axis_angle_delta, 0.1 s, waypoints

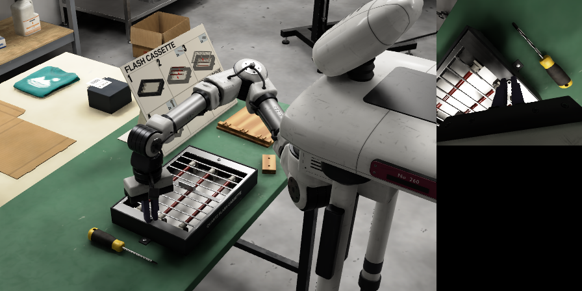R 586 191 63, 0 0 -100, 44 90 0, 9. Base. Camera -221 1034 1020, 49 -68 -54, -81 -58 0

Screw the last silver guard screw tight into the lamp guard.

position: 0.1 -0.1 0.0; rotation: 0.00 0.00 -1.00 37.9; gripper: 0.0
base: 0.0 0.0 0.0
